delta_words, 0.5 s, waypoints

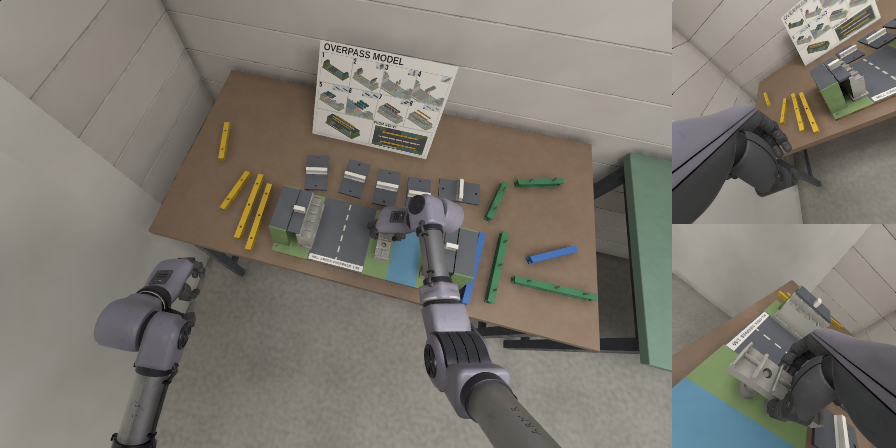R 144 855 294, -1 100 3, -97 -1 24, 39, tips 15 18 124, 23 73 125, 5 73 126, -12 42 56, -28 39 51. L -329 729 134, 0 100 0, 0 0 -100, 24, tips 15 -27 124, 22 -66 125, 5 -66 125, -11 -40 66, -27 -38 59. Base. Head 0 69. Camera 935, 0 93 36, 100 0 0

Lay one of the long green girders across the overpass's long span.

R right 9 up 55 near 3 cw 5 open 13t500495500i501508500m500508500r500498509l500498508 L right 0 tipaway 0 open 1t500501500i500500500m500500500r500500499l500499500 B500500500 E499500
